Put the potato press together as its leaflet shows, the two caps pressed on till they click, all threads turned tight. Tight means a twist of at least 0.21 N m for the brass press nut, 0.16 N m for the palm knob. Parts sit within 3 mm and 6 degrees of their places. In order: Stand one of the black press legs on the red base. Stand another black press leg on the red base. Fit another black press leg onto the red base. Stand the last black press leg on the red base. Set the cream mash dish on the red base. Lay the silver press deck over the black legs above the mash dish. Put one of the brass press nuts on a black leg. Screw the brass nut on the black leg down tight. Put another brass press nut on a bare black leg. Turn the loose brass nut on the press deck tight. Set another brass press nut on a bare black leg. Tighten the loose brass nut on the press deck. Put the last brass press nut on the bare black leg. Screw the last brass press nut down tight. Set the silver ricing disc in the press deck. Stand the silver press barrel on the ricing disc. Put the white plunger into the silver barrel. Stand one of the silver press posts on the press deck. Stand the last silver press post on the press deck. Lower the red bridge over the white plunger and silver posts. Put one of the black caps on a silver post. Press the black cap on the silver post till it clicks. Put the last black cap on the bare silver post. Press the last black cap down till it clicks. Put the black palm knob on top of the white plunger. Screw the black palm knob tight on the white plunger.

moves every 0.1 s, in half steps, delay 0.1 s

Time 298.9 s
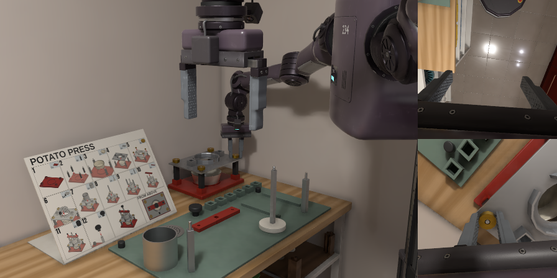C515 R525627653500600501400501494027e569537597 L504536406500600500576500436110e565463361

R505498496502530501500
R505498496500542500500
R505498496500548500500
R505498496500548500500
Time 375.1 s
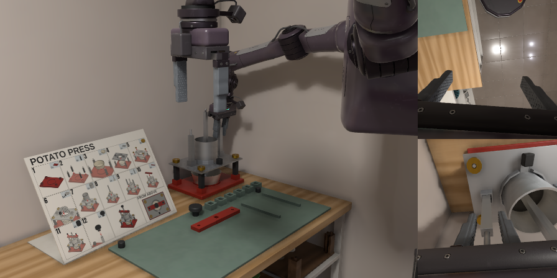C515 R509609662487598512432501427034e569517602 L496536439500600500557500418110e542463379

hold
hold
hold
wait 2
R505482494
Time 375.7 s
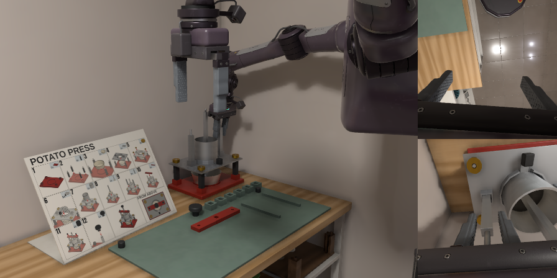C515 R509609662487598512432501427034e569517602 L496536439500600500557500418110e542463379

R507466493
R511452491
R512442487
R512434477
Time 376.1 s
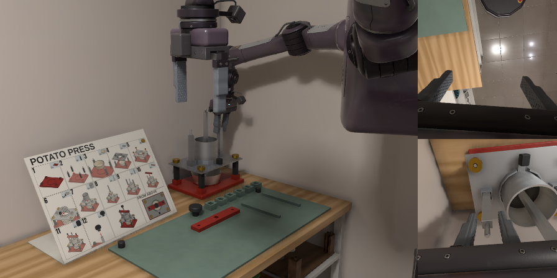C515 R510601661487598513432501427034e576511606 L496536439500600500557500418110e542463379

R511436461500496500509e541462515
R511474434501482496500
R506516410500468493516
R502540402501460491500
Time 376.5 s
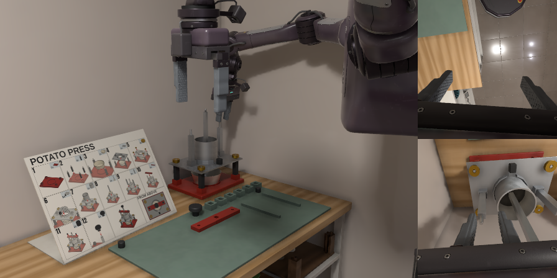C515 R513593650488599512439502421035e586506609 L496536439500600500557500418110e542463379

R502548405500458490511
R502550408499460492500
R502550408499460492500e487506498
R504550406497458493500
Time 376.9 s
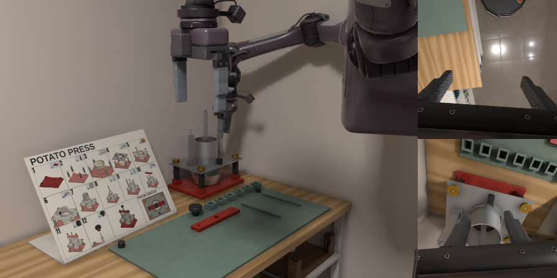C515 R512603630491599509466505406053e586508609 L495536439500600500557500418110e542462379

R504550406499458494500
R504552409499460494500
R501554410497460493500
R503554411497460493500e459512485
